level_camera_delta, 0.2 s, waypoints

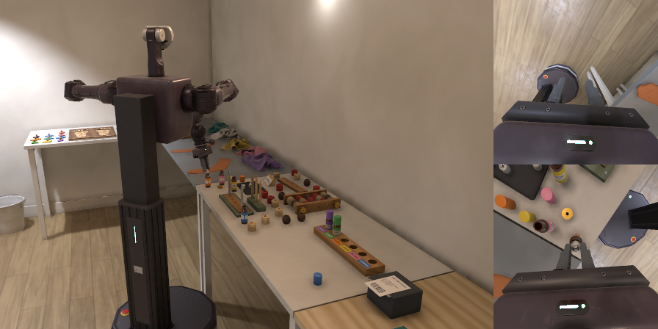R -221 706 2176, 20 97 -13, -55 0 -84, 17. L -626 620 2261, 0 100 0, 70 0 71, 40. Base. Camera 809, 0 30 95, 100 0 0

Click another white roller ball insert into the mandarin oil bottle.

R501502500502500504483 L500500500 B500500500
